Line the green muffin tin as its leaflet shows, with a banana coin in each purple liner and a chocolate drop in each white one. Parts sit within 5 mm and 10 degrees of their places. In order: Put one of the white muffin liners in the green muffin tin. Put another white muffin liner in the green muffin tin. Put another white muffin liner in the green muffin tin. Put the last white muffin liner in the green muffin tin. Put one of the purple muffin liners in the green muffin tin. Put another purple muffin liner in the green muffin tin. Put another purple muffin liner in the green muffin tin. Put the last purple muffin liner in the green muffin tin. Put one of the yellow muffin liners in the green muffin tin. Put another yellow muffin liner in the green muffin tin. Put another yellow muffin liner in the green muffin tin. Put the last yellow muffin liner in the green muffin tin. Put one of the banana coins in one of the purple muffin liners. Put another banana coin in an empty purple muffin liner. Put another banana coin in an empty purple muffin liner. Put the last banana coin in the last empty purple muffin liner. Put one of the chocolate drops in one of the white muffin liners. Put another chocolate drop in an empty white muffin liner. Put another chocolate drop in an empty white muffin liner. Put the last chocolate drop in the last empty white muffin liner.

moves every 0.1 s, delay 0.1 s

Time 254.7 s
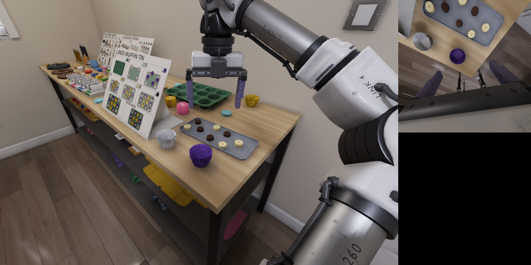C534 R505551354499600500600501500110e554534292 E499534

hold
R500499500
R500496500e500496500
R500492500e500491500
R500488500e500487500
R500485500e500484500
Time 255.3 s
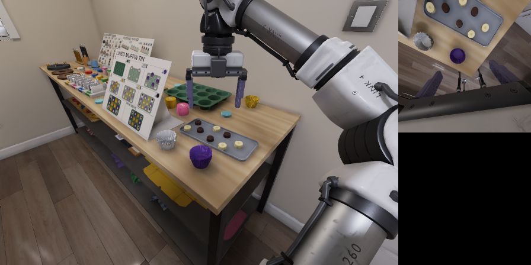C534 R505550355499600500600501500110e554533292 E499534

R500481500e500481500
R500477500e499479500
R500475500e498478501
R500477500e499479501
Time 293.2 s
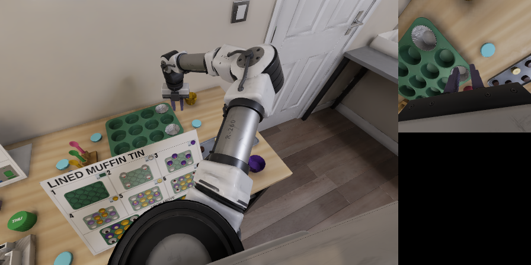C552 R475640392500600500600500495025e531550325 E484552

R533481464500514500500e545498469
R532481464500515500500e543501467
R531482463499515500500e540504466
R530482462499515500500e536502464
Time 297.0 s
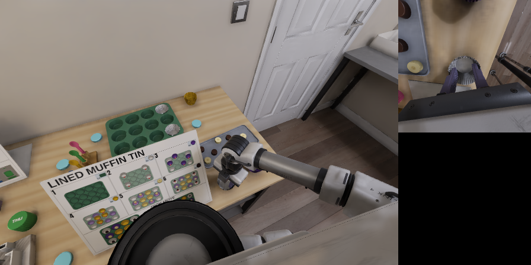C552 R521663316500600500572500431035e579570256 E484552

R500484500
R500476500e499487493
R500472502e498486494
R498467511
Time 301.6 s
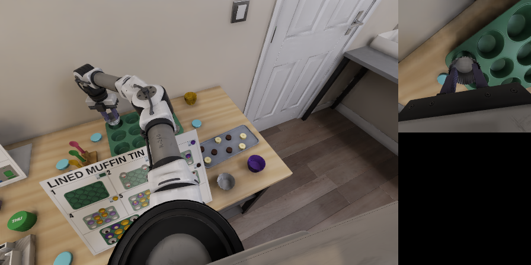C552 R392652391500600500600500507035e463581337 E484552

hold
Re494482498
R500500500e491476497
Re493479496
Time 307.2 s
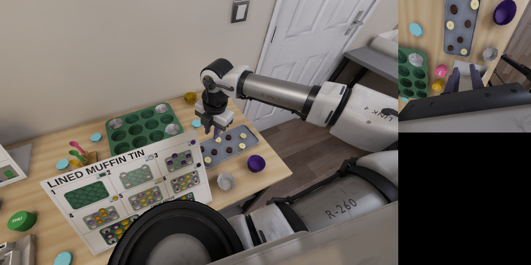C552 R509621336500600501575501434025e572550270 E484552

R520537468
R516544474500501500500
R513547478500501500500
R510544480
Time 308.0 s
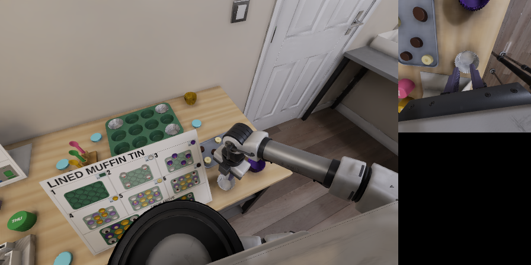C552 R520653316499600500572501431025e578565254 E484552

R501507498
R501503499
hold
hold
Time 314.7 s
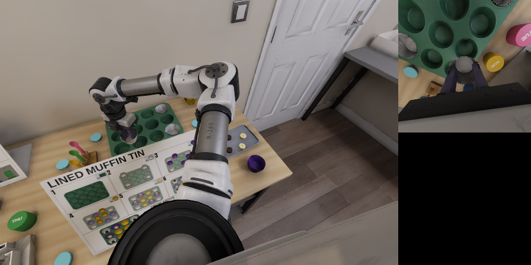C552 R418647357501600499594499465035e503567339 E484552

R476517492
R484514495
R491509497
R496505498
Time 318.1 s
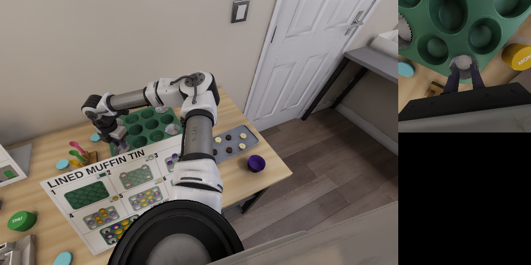C552 R411656356500600500594500466026e496572340 E484552

R532478514
R541483517
R547489518
R550495518
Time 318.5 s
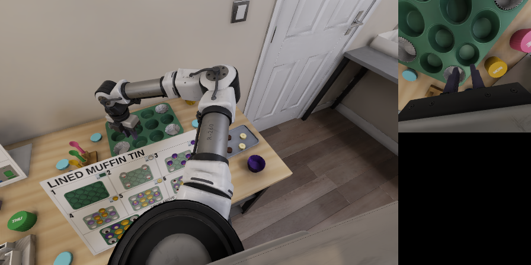C552 R428648363500600500594500466026e512567337 E484552

R552499516
R553501513
R553501511
R553501509
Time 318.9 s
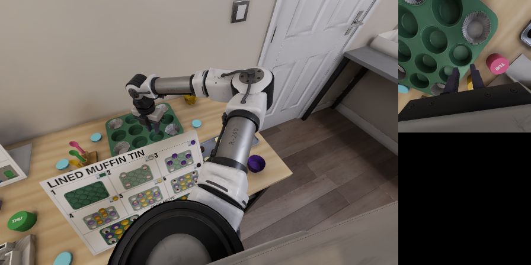C552 R448648368499600500594501466026e525566332 E484552

R554500506
R554500503
R554501500
R554501497
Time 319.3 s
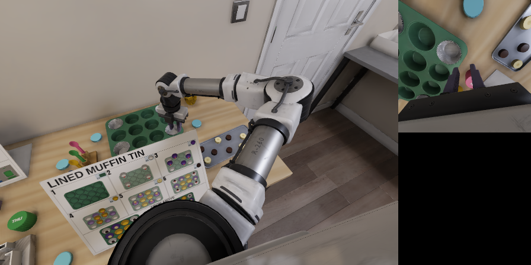C552 R475648370499600500594501466026e545564319 E484552

R554501494
R553501491
R553501489
R552501485
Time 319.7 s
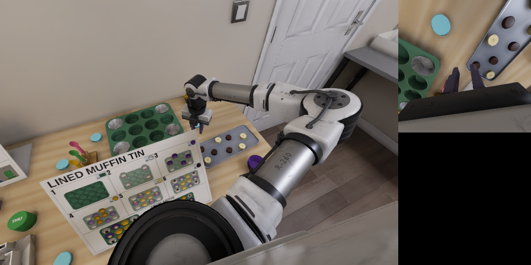C552 R495648367499600500594501466026e556563309 E484552

R552500483
R551500480
R549501478
R547501475499500500500
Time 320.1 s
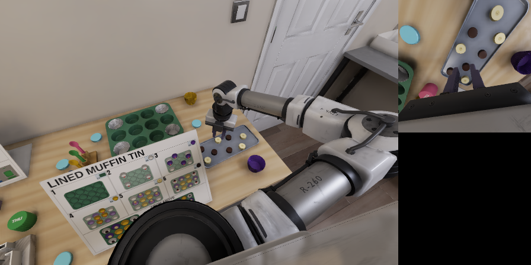C552 R518648358500600500594501466026e567561292 E484552

R547501473
R546500471
R544501470
R539503471
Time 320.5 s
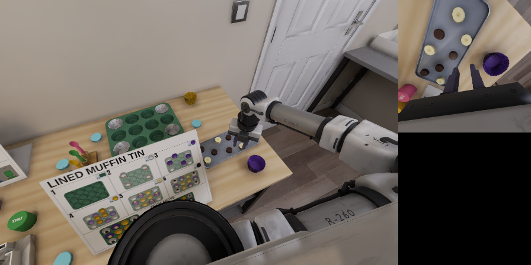C552 R541649345499600500594501466026e575559267 E484552

R533505474
R525507481
R517509487
R509507492
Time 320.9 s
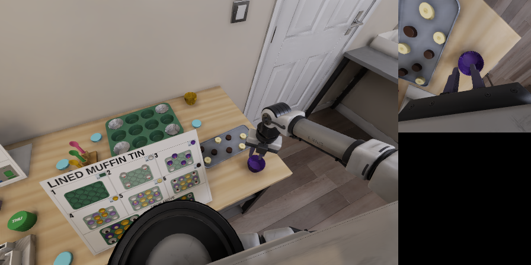C552 R552652336499600500594501466026e577560256 E484552

R505504496
R502502499
hold
hold
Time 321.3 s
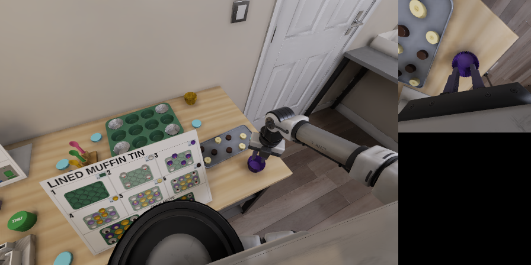C552 R553653335500600500594500466026e577560255 E484552

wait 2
R501507499
R501515498
R501516499
R500513500
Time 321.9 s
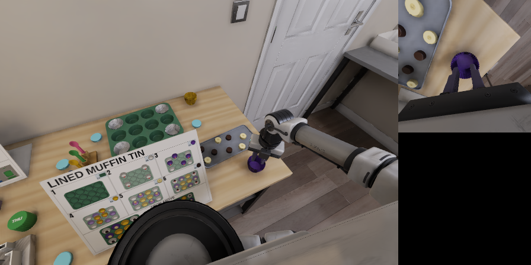C552 R553657334500600500594500466026e578563255 E484552

R500510500
R500507500500500499510
hold
hold
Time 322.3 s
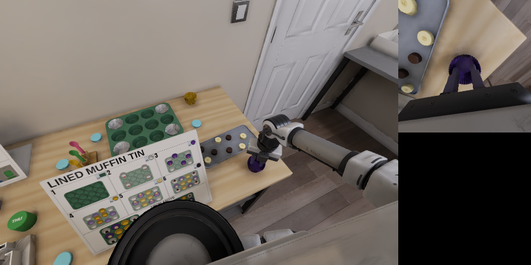C552 R554661334500600500594500466026e578564256 E484552

hold
hold
hold
R500493500
R500484500
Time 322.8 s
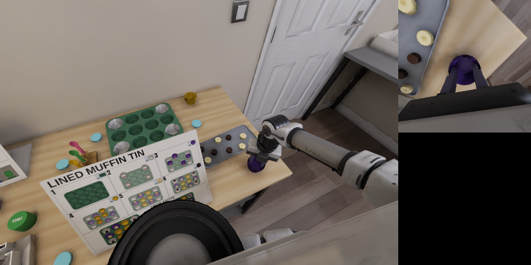C552 R553661334500600500594500466035e578564256 E484552

R499477500
R497473502
R489470508
R480469514
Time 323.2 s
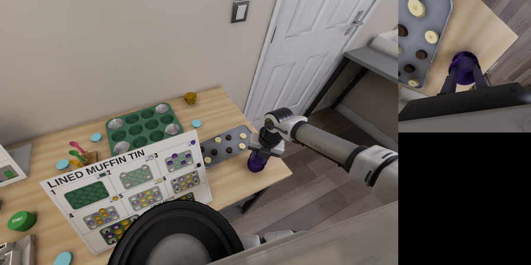C552 R552650335500600500594500466035e576557256 E484552

R470472520
R462477525
R459479526
R458480525
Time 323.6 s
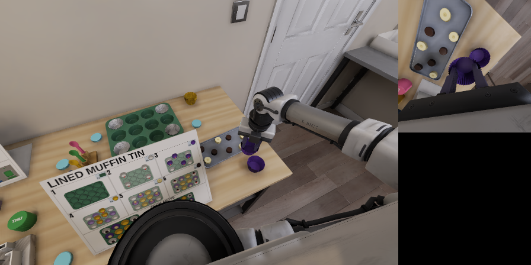C552 R538638344500600500594500466035e573552268 E484552

R457480524
R456480523
R455482521e488504535
R453485520e488511536
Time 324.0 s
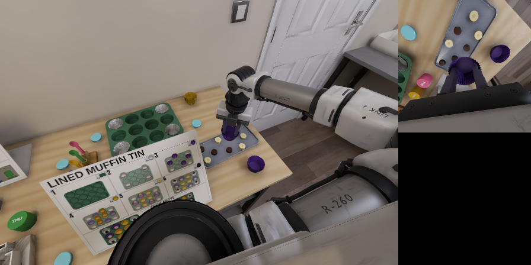C552 R522631353501600499594499466035e569549281 E484552

R453493519e484510538
R452502518
R451511517501500500500
R452517515
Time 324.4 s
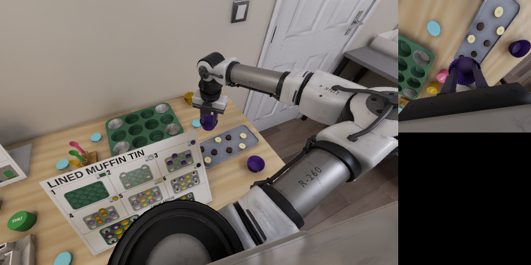C552 R499628363500600499594499466035e558553302 E484552

R453521513
R453521511
R453521510
R452521508
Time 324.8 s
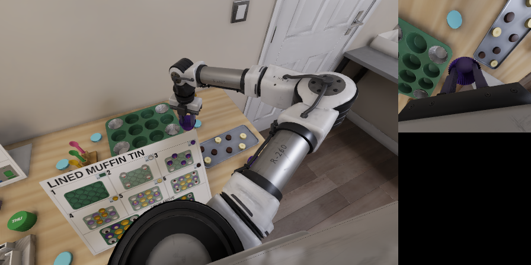C552 R480636368501600500594499466035e549557314 E484552

R452521507
R453521506
R456520505
R462518503
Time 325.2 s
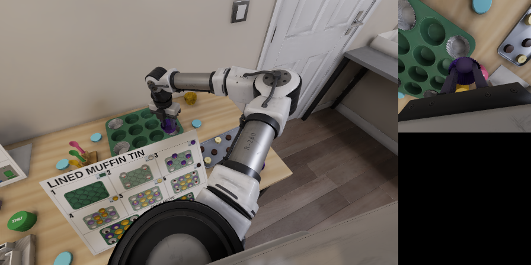C552 R460645371501600500594499466035e534564327 E484552

R472515501
R481511501
R489507501
R494504500
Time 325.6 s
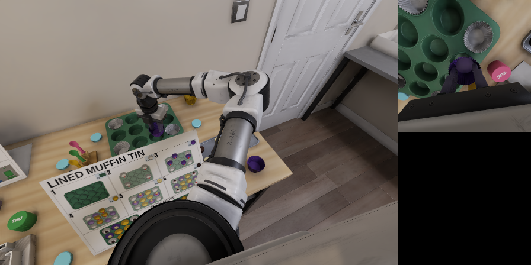C552 R447652372501600500594499466035e523568333 E484552

R497502500
hold
hold
hold
hold
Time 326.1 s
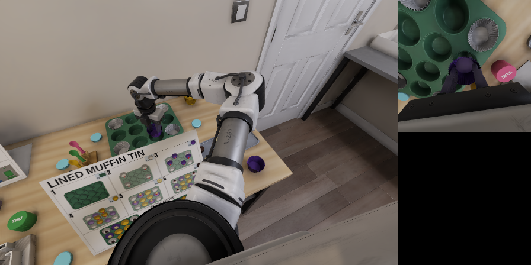C552 R445653373500600500594500466035e522569334 E484552

R500506499500500501500
R500512498
R500516498
R500518499
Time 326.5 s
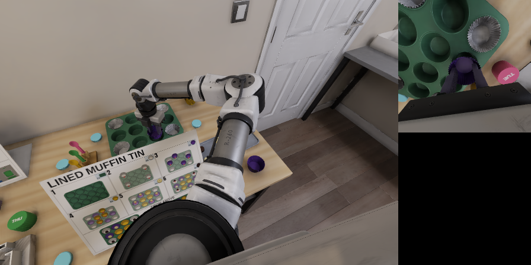C552 R445657372500600500594500466035e522572334 E484552

R500516500
R500512500
R500508500
R500505500
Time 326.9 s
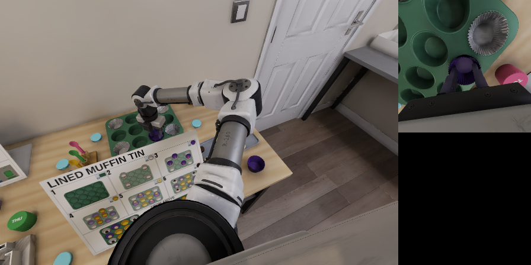C552 R445663372500600500594500466035e521575334 E484552

hold
R500501500
R500500500500500500491
hold
R499500500
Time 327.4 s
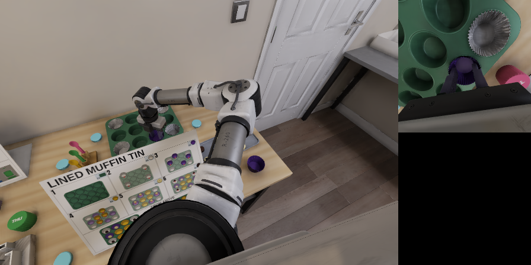C552 R445664372500600500594500466035e521575334 E484552

hold
R500501500
hold
hold
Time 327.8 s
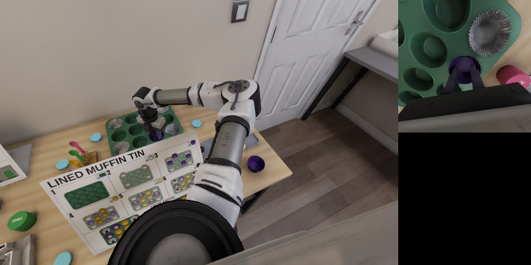C552 R445664372500600500594500466026e521575334 E484552

hold
R500493500
R501485500
R506480501
R513479503
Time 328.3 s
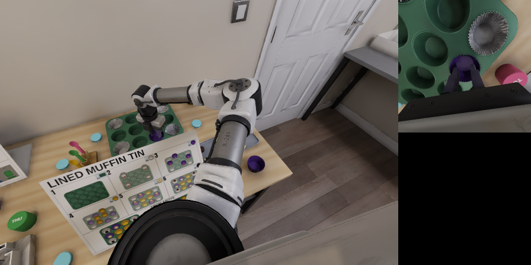C552 R445660372500600500594500466026e523572334 E484552

R524482506
R535486508
R543489507
R547491506
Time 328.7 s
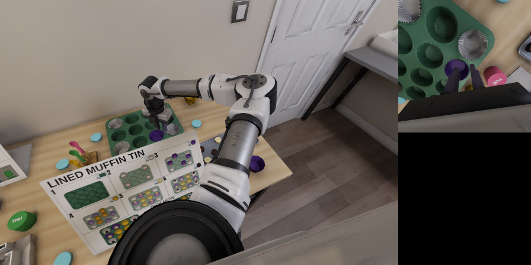C552 R455653374500600500594500466026e529568330 E484552

R550493505
R550494503
R550496500
R551499497
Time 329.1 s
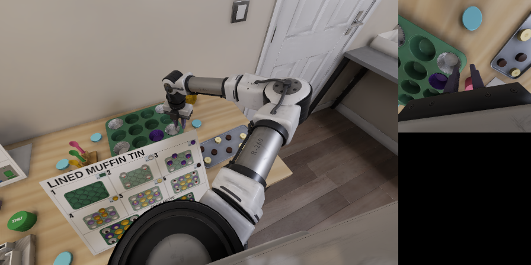C552 R479649376499600500594501466026e547565318 E484552

R551500494
R550500491
R549499487
R547499484
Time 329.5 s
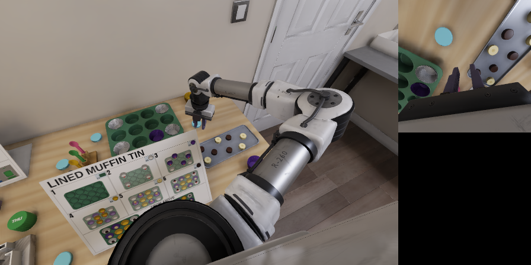C552 R501649373499600500594501466026e559564305 E484552

R546500482
R546500479
R545499475
R543499473
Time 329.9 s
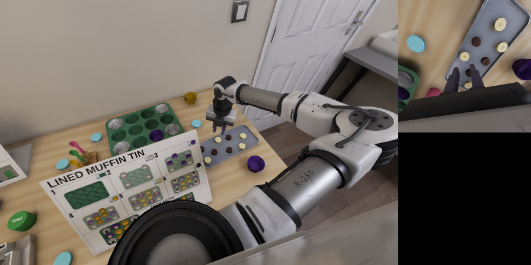C552 R521649364499600500594501466026e569562289 E484552

R541500471
R539500468
R537500466
R535500465
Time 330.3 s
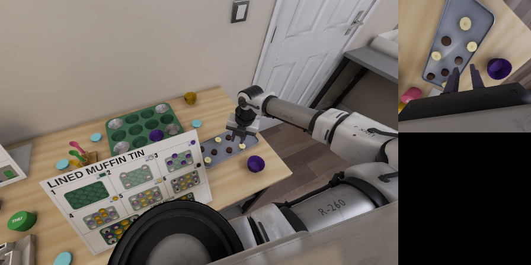C552 R537649352499600501594501466026e574560275 E484552

R531504467
R525509471
R517512479
R511512487
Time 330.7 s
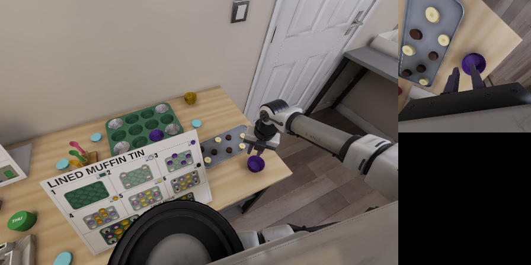C552 R551651337500600501594501466026e577559256 E484552

R506509493
R503506497
R501503499
hold
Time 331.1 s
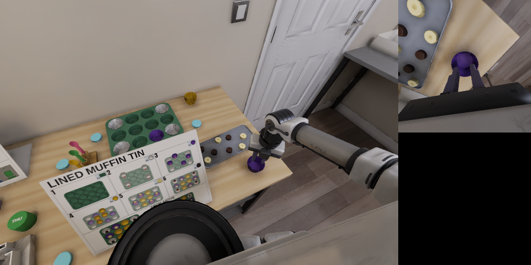C552 R553654334500600500594501466026e577561254 E484552

hold
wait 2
R500507501
R500514501499500500500
R499515501
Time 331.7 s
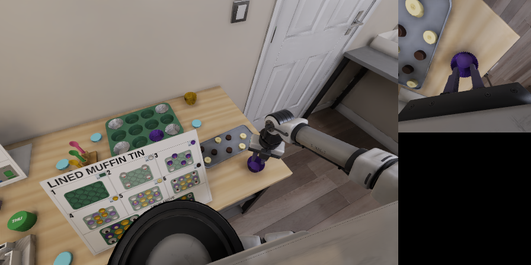C552 R553657334500600500594500466026e578562255 E484552

R499513500
R500509499
R501506500500500500510
R500503500
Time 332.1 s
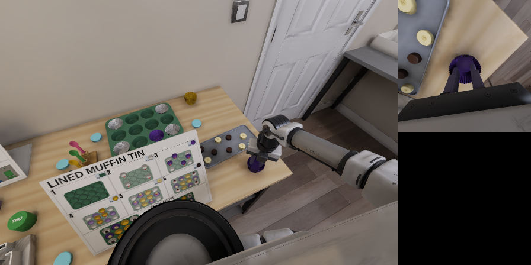C552 R553662334500600499594500466026e578565257 E484552

hold
R500500500
hold
hold
